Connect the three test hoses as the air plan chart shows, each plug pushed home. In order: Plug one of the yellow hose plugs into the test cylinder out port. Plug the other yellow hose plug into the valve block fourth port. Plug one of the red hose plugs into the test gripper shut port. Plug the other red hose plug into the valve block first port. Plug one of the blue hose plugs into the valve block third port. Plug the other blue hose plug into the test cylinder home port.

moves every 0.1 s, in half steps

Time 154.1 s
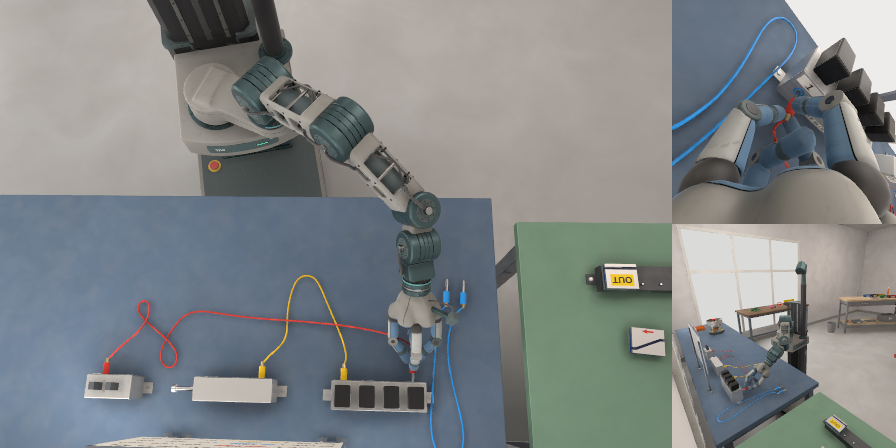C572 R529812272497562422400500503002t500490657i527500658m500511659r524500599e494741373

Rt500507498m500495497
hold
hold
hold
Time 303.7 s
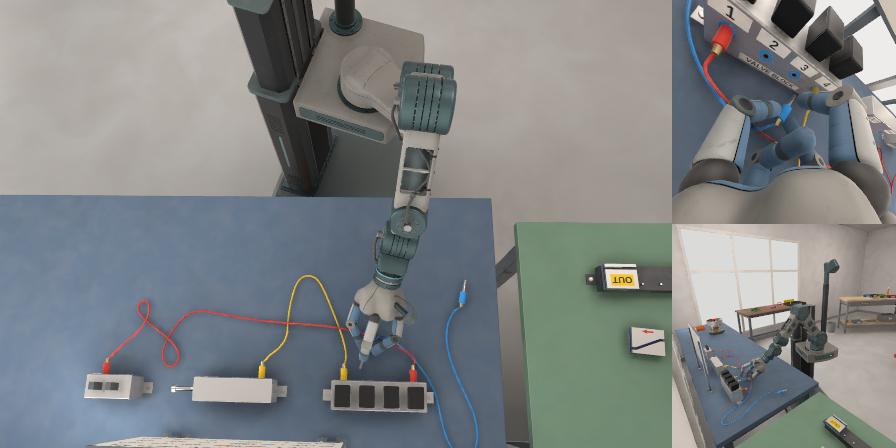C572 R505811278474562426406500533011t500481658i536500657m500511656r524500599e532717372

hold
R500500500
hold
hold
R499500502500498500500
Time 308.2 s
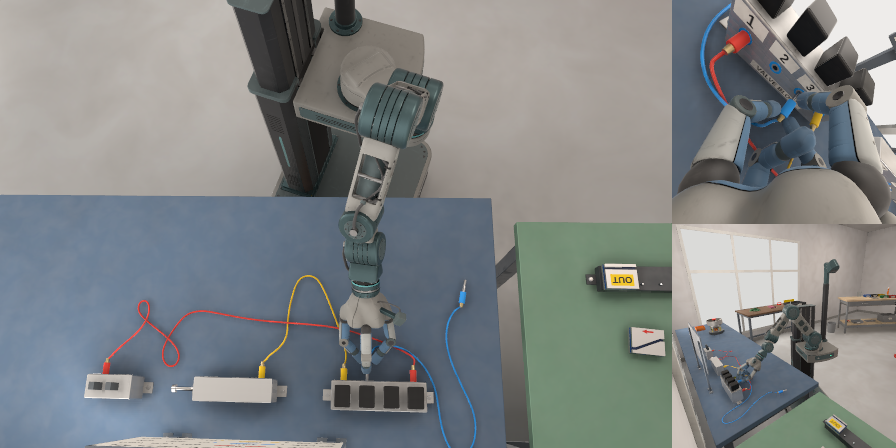C572 R504813272499562422400500502011t500481658i536500657m500511656r524500599e516718367

R501500503
hold
hold
hold
R501498503
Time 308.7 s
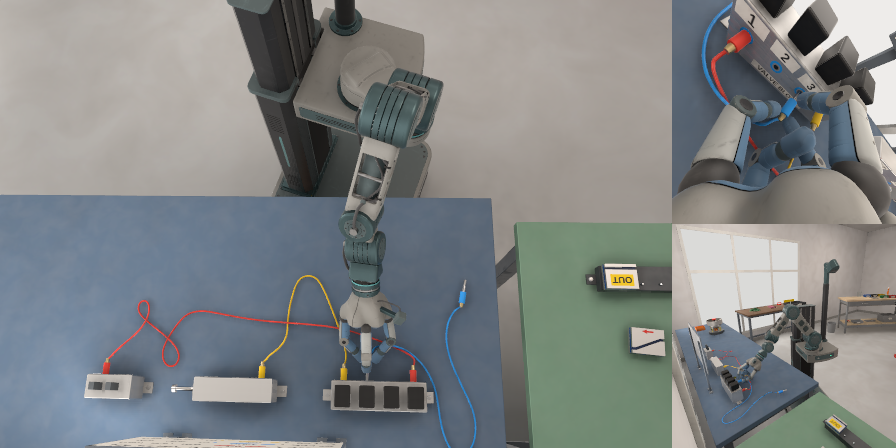C572 R504813272499562422400500502010t500481658i536500657m500510656r524500599e516718367

R501498506
R500498507
R501498506m500497499
hold
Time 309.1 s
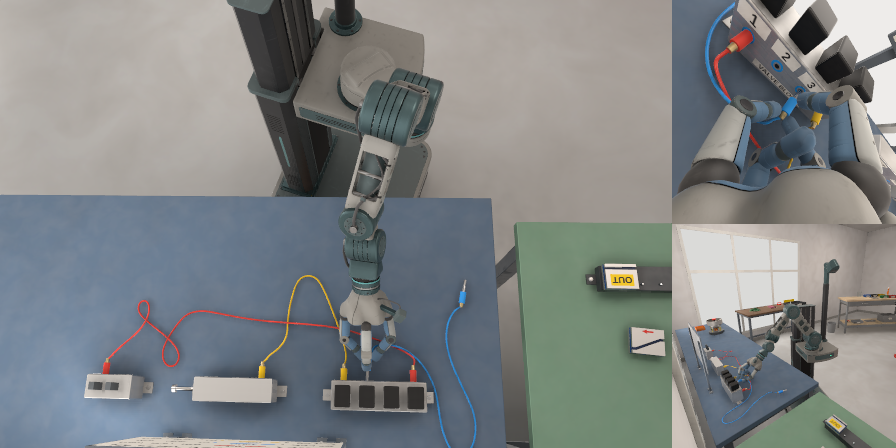C572 R504813273499562422400500502008t500482658i536500657m500508655r524500599e517717368

R499500502m500497499
Rm500497498
Rm500497498
hold
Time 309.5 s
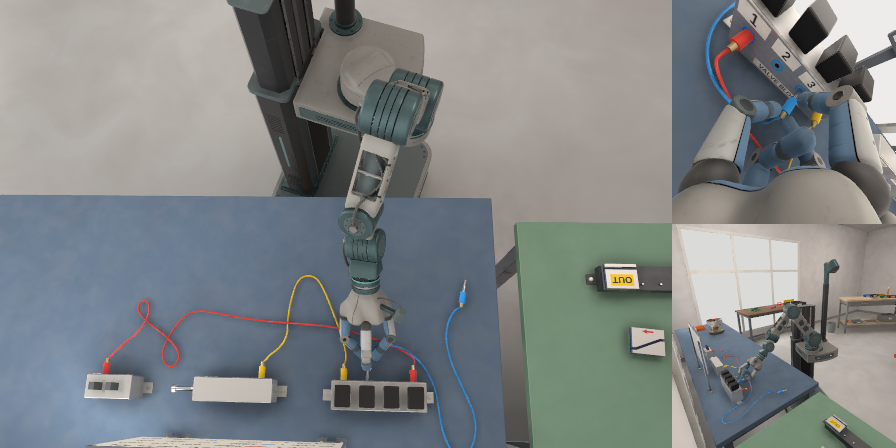C572 R504813274499562422400500502006t500482658i536500657m500506654r524500599e517717368

Rm500498499
hold
hold
hold
Rt500512499i490500500
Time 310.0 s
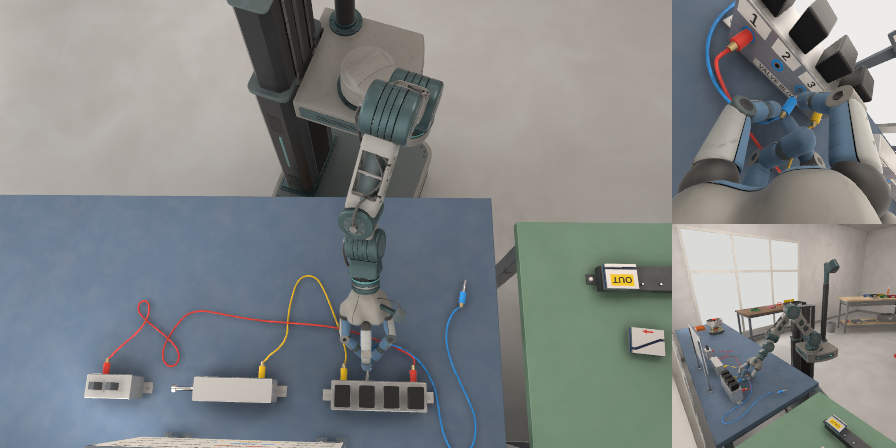C572 R504813274499562422400500502006t500482658i536500657m500506654r524500599e517717368

Rt500520497
Rt500519497
Rt500524492
Rt500521489
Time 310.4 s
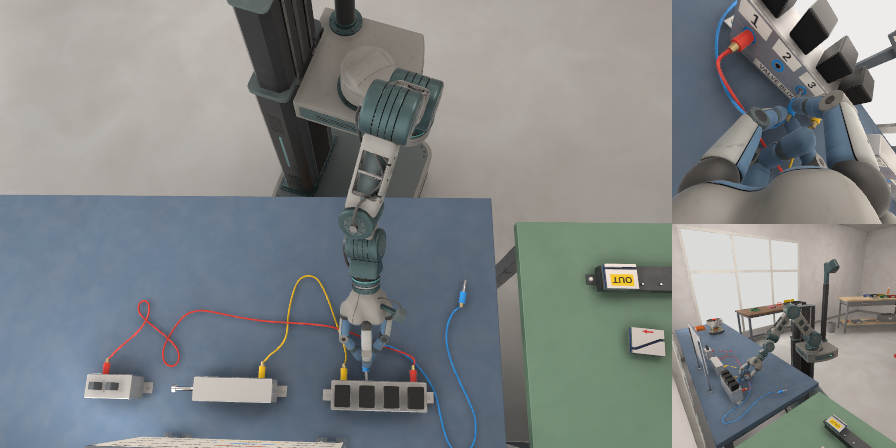C572 R504813274499562422400500501002t500495660i527500657m500516659r524500599e517717368

Rt500515487
Rt500497496
hold
Rt500495501
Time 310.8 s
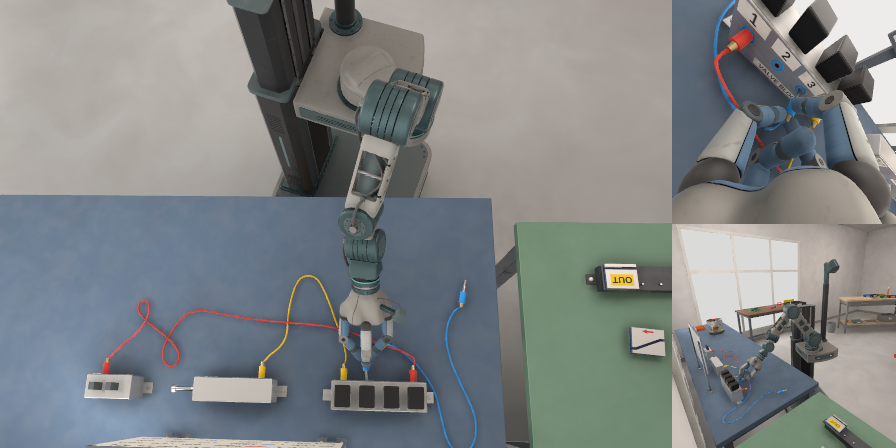C572 R504813273499562422400500502003t500491657i527500657m500513657r524500599e517717368

Rt500496501
Rt500498501
Rt500501500
Rt500505499
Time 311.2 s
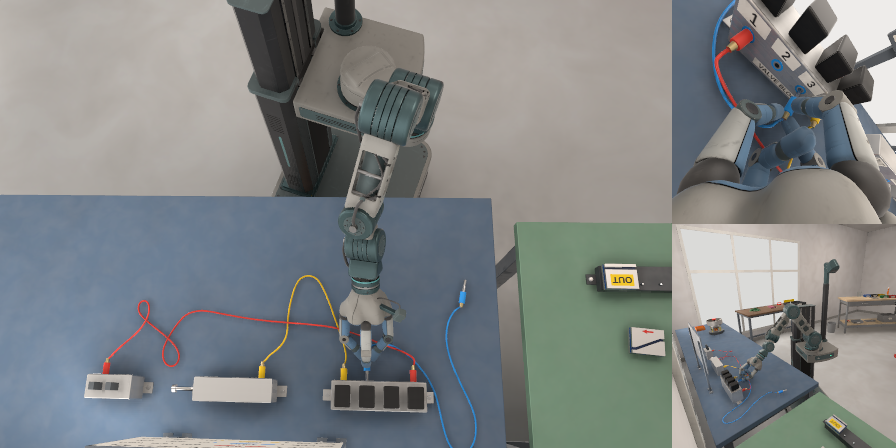C572 R504813274499562422400500502003t500487659i527500657m500509656r524500599e517717368

Rt500508498i495500500
Rt500510496
Rt500511495i494500500
Rt500511493i492500499
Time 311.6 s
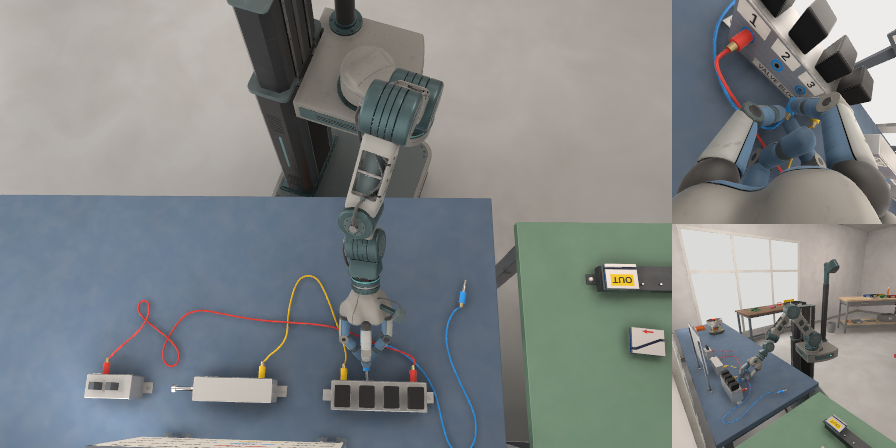C572 R504813274499562421400500502001t500491658i525500659m500511656r524500599e517717368

Rt500511493i489500498
Rt500510492i487500496
R502502501502500501500
hold
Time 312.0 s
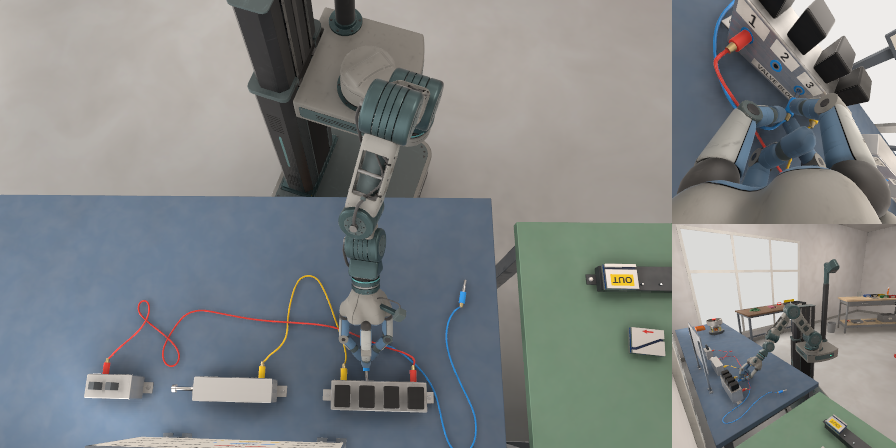C572 R504813273499562421400500502001t500491657i524500659m500511657r524500599e517717368

hold
hold
R503506499
R504506498
R504506498
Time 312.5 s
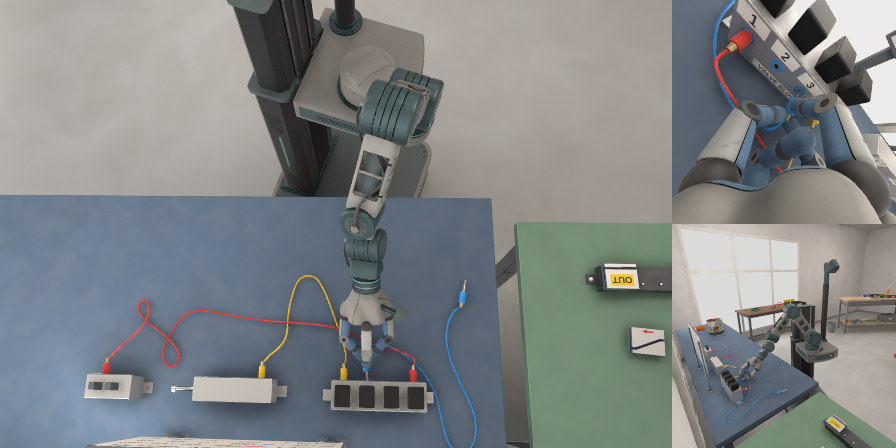C572 R504813273498561421400500502001t500491656i524500659m500511657r524500599e517717368

Rt500499502i497500497
R503506495t500499503i496500496
R503504492t500500503i496500495
R500500490t500503501i493500495
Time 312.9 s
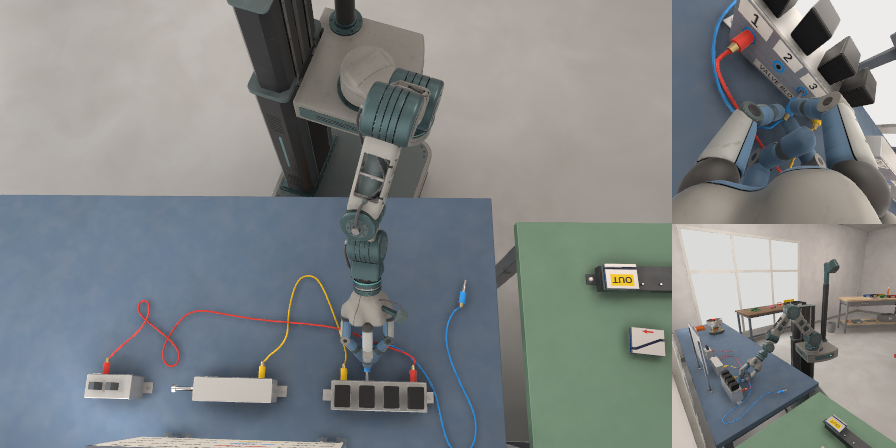C572 R505814273498562422400500502003t500488660i524500657m500510656r524500599e517718367

R499498487t500505498i491500496
R498498484t500507494i491500498
R497498483
R498498484t500503495i500500503
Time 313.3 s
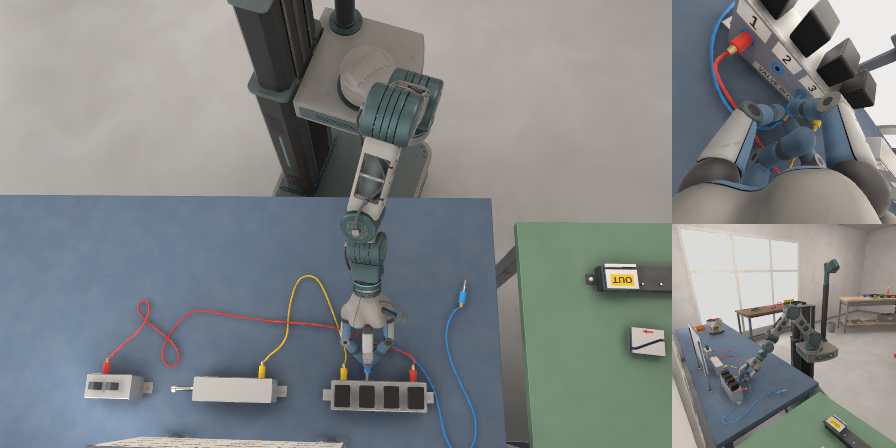C572 R505813272499562422400500502003t500489658i522500656m500510656r524500599e517718367

Rt500505495i498500503
Rt500507495i496500503
Rt500509495i497500502
Rt500511497
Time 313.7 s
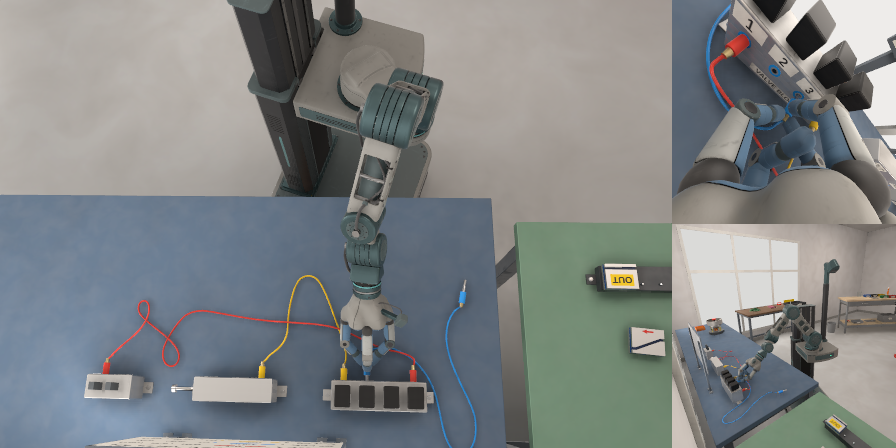C572 R504813271498562421400500502004t500489656i521500659m500511657r524500599e517718367

Rt500512498i499500500
hold
hold
Rt500497499i501500497
